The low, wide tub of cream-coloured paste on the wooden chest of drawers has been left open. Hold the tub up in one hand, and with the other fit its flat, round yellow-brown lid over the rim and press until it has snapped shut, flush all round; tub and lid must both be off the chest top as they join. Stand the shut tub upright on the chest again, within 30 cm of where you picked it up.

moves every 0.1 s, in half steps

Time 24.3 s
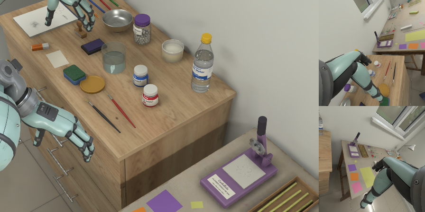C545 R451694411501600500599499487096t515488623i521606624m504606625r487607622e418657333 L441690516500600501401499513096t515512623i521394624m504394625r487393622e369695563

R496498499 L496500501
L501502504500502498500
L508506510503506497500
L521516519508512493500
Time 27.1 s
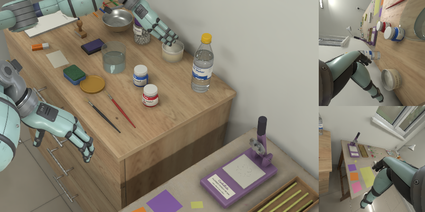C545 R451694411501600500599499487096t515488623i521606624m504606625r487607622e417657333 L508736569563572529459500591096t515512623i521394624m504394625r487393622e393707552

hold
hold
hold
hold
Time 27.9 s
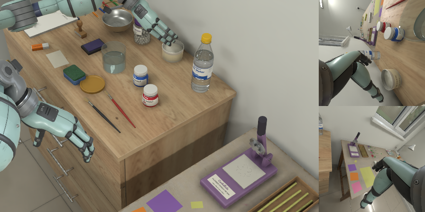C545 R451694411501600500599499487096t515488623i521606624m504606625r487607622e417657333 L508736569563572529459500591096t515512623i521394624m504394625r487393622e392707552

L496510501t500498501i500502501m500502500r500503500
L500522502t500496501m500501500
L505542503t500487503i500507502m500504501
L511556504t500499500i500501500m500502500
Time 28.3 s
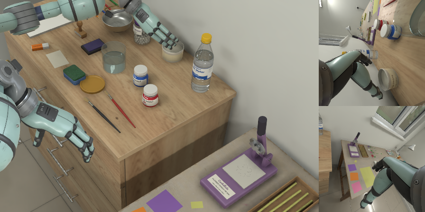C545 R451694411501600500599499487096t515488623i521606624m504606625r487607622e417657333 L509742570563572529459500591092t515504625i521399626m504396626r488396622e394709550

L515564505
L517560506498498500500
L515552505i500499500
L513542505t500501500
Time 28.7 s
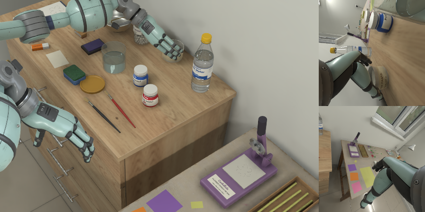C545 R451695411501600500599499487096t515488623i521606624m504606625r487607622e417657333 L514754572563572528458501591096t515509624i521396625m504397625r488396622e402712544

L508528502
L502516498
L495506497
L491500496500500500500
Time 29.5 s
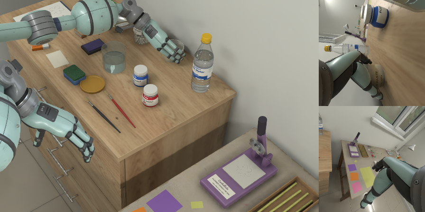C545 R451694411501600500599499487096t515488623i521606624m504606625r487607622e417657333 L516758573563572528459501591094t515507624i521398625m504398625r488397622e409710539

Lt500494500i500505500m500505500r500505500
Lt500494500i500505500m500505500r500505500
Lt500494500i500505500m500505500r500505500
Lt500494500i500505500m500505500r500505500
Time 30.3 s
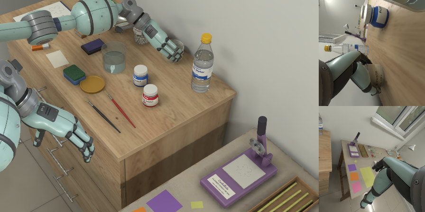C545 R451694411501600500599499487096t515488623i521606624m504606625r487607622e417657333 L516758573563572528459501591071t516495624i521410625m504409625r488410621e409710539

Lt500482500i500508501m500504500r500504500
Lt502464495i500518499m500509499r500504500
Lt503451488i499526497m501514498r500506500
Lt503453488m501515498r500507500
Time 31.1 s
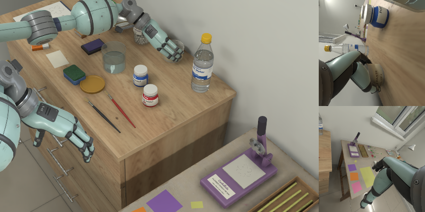C545 R451694411501600500599499487096t515488623i521606624m504606625r487607622e417657333 L516758573563572528459501591068t516492625i521411625m504409625r487411621e409710539

R500500502504500499500 L489484494
R501502504508500500500 L488470489
R505504505516498499500 L485446485500500498500
R509508508524496501500 L482424478502502498500
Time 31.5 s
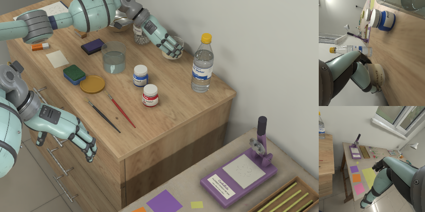C545 R453695412501600508599500488096t515488623i521606624m504606625r487607622e417659331 L515751571563572528459500591067t517492625i521411625m504409625r488411622e405711542

R512512511531496500500 L480412467
R516514512535496499500 L479416455500504500500t500453487
R518516512537496500500 L472430439500504500500e480490518
R518514512537496500500 L467448425500504500500e474494519
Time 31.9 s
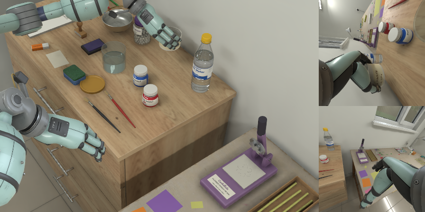C545 R457699416499594533600504491096t515488623i521606624m504606625r487607622e415669323 L512735559564572528461499592067t517492625i521411625m504409625r488411622e396709549

R516516514539496500500 L462464410500506500500e472500515
R516516514539498500500 L459470403498506500500
R517516514536498502500 L458472399498506500500
R519516514536496502500 L458474401498506500500
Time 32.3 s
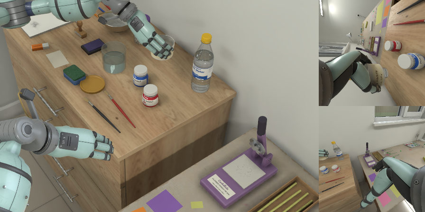C545 R461702420497582557600507495096t515488623i521606624m504606625r487607622e412681317 L505728538565572525465499594067t517492625i521411625m504409625r488411622e386707555

R519518514537496500500 L458476401500506500500
R517518514537496500500 L457474403500506500500
R515518515537496500500 L456474401500506500500
R517520514537498500500 L458474401498506500500
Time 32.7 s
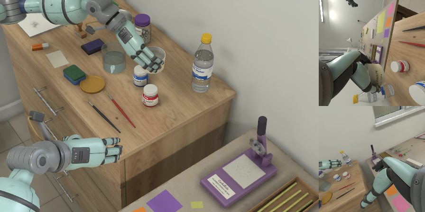C545 R465705424495564577600507501096t515488623i521606624m504606625r487607622e408694314 L497723517566572522469499595067t517492625i521411625m504409625r488411622e383704557

R517520514539498500500 L460474401498506500500
R517518516539496500500 L460474401500506500500
R517518518537496500500 L460474401500506498500t499454487
R517518518537496500500 L460474400498506500500
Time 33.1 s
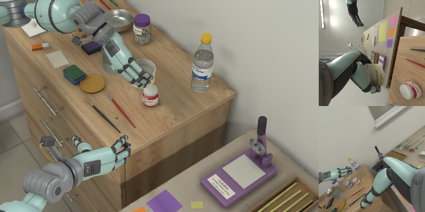C545 R470708427492541591600507506096t515488623i521606624m504606625r487607622e404707314 L490718495567571519473499596067t516492625i521411625m504409625r488411622e387706555

R514520519536496502500 L460474401498506500500
R514520519536496502500 L460472400500506500500
R512518521537496500500 L460474400500506500500
R512516523537496500500 L461474404498506500500
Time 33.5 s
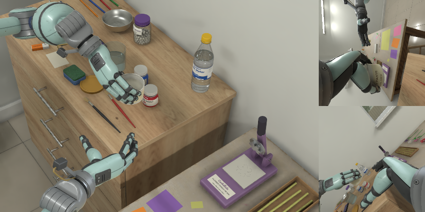C545 R473712431488515598599506511096t515488623i521606624m504606625r487607622e402716318 L482713473568572516477499597068t515492624i521411625m504409625r488411622e398711547

R512514519533496501500e505534536 L468478420498506500500
R515512517529498500500e495562554 L473482435
R513514517529500500500 L477486446500504500500
R512514519533500501500 L482488459
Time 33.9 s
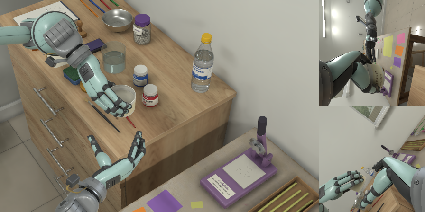C545 R478715435486493599599504514096t515488623i521606624m504606625r487607622e400727326 L477709459568571514480500598068t515492624i521411625m504409625r488411622e407714538

R512518519535498501500 L487490475500502500500
R513516517533496499500 L492494490
R509512514527498500500
R506506511518500500500
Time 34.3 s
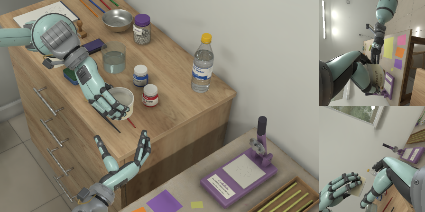C545 R481717438484471595599501517096t515488623i521606624m504606625r487607622e392746348 L477709457568572514480500598068t515492624i521411625m504409625r488411622e410715536

R503502507510500500500 L496498499
Lt502453488
hold
hold
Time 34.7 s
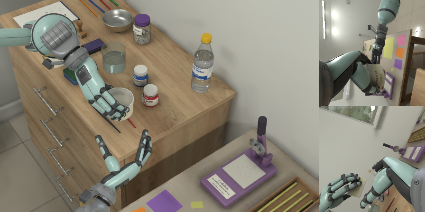C545 R481718438484469594599501517096t515488623i521606624m504606625r487607622e391747352 L477709457568572514481500598068t515492624i521411625m504409625r488411622e410715536

hold
R496496499
R494494499
R494494501
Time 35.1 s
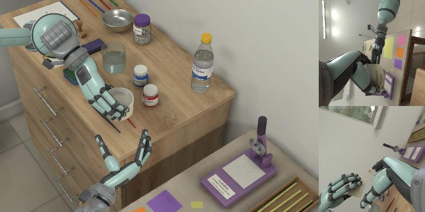C545 R481717438484469594599501517096t515488623i521606624m504606625r487607622e391747352 L477709457568572514481500598068t515492624i521411625m504409625r488411622e410715536

hold
hold
R496490511500500498500t500501500i500499500m500499500r500499500
R493482523t500503501i500497501m500496500r500496500
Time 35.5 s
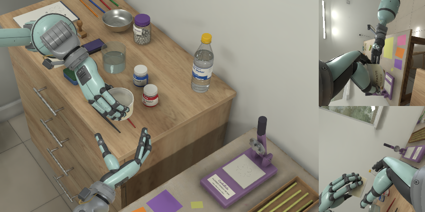C545 R481717440484469594599500517096t515489623i521605624m504606625r487606622e391747352 L477709457568572514481500598068t515492624i521411625m504409625r488411622e410715536

R491474543t500512503i500493502m500494500
R490466555t500502501i500498501m500497500
R488468559498500498500
R489476551m500501500
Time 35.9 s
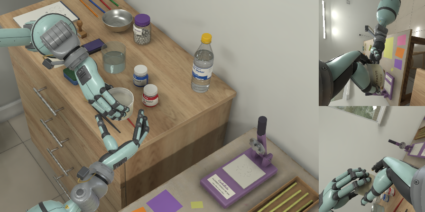C545 R479711451484469594599499517095t515492624i521602625m504602625r488603622e394745356 L477709457568572514480500598068t515492624i521411625m504409625r488411622e410715536

R490482537
R493488523 Lt503453487
R494492511
hold
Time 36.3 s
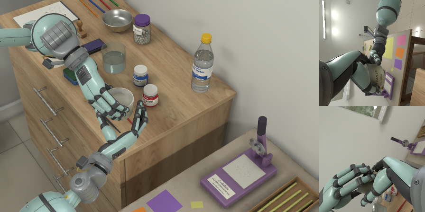C545 R478709455484469594599499517096t515492624i521602625m504602625r488603622e396744358 L477709457568572514480500598067t515492624i521411625m504409625r488411622e410715536

hold
hold
hold
Rt500502500m500498500r500499500
Rt500505500i500497500m500495500r500495500
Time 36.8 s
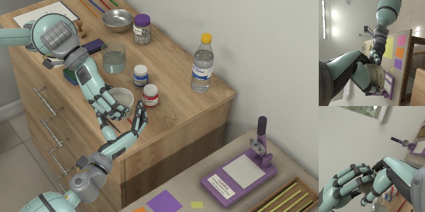C545 R478709455484469594599499517094t515493624i521602625m504601625r488602622e396744358 L477709457568572514481500598067t516492624i521411625m504409625r488411622e410715536

Rt500505500m500495500
Rt500505500i500496500m500495500r500495500
Rt500505500i500496500m500495500r500495500
Rt500505500i500496500m500495500r500495500
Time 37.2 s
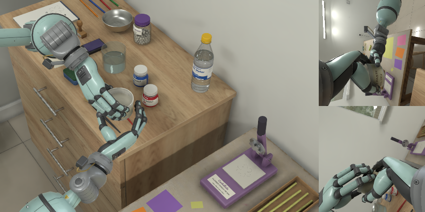C545 R478709455484469594599499517080t515500624i521596626m504594625r488595622e396744358 L477709457568572514481500598067t516492624i521411625m504409625r488411622e410715536

Rt500505500i500496500m500495500r500495500
Rt500505500i500497500m500495500r500495500
Rt500505500i500496500m500495500r500495500
Rt500505500m500495500r500495500
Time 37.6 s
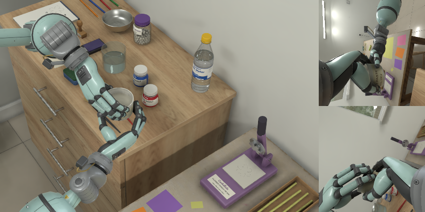C545 R478709455484469594599499517071t515504624i521591626m504590625r488589622e396744358 L477709457568572514480500598067t516492624i521411625m504409625r488411622e410715536

Rt500499500i500496500m499500500r500495500
Rt500499500i500496500r500495500
Rt500508500i500498500m500498500r500499500
Rt501528498i500489500m501492499
Rt503544492i500479499m501487498
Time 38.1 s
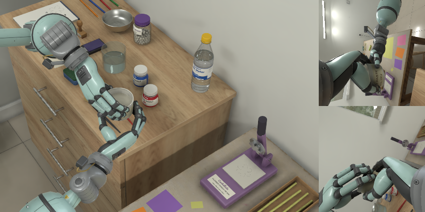C545 R478709455484469594599499517069t515506624i521590626m504589625r488585622e396744358 L477709457568572514480500598067t516492624i521411625m504409625r488411622e410715536

Rt504547489i499474498m500485498
Rt504547488i499472497m500483497
Rr500499500
hold
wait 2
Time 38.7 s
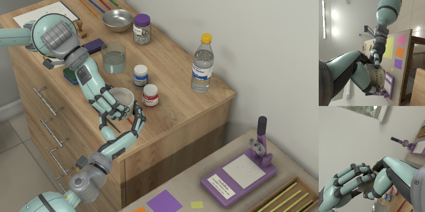C545 R478709455484469594599499517067t515508625i521590625m504589625r488584622e396744358 L477709457568572514480500598067t516492624i521411625m504409625r488411622e410715536

Rr500493500
Rr499488501
Rr498486499
Rr499486499
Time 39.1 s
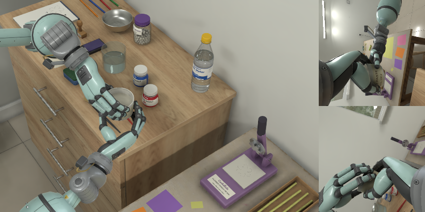C545 R478709455484469594599499517067t515508625i521590625m504589625r486571621e396744358 L477709457568572514480500598067t516492624i521411625m504409625r488411622e410715536

Rr500486498
Rr501487498
Rr502487497
Rr502488496
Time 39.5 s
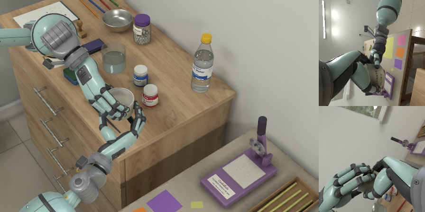C545 R478709455484469594599499517067t515508625i521590625m504589625r488554619e396744358 L477709457568572514480500598067t516492624i521411625m504409625r488411622e410715536

hold
hold
Lt500475497i499514500m501508500r500504500
L496496501t500499500i500501500m500501500r500501500
Lt500501500i500499500m500499500r500499500
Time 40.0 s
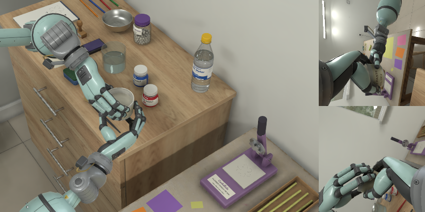C545 R478709455484469594599499517067t515508625i521590625m504589625r489548616e396744358 L477709457568572514480500598069t516493624i521410625m504409625r487410622e410715536

hold
Lt500499500i500499500m500499500r500499500
R498496500 Lt500500499m500499500r500498500
Lt500504499i500496500m500495500r500495500
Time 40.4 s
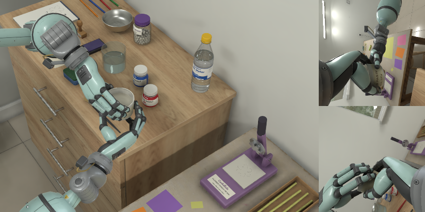C545 R478709455484469594599499517067t515508625i521590625m504590625r489548616e396744358 L477708457568572514480500598073t516495624i521408625m504406625r487408622e410715536

Lt500508500i500491500m500491500r500491500
Lt499511500i500489500m500489500r500490500
L496496499t499509501m500491500r500490500
L492490498t500507500i500495499r500493500
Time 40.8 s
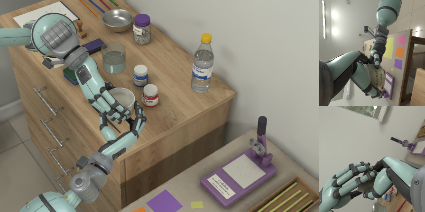C545 R479709455484469594599499517067t515508625i521590625m503590625r489548616e396744358 L477708457568572514480500598096t515506624i521397625m504395626r487397622e410715536

L488482499t500503500m500499500e514504483
L480470498
L472458496r500501500
L470450496i500501501r500502500
